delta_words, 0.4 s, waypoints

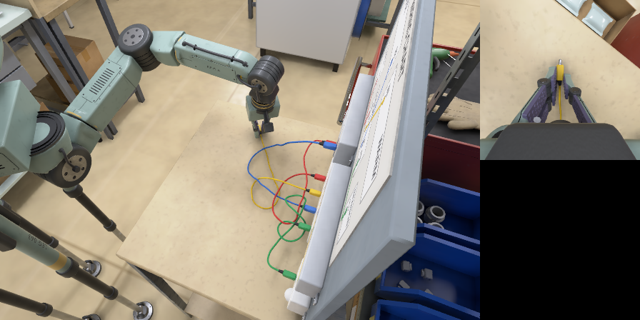R 31 694 624, -4 98 20, 98 0 18, 11. Base. Camera 716, -4 81 59, 100 4 0

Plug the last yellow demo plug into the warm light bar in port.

R left 4 up 32 near 8 cw 4 close 11 B500500500
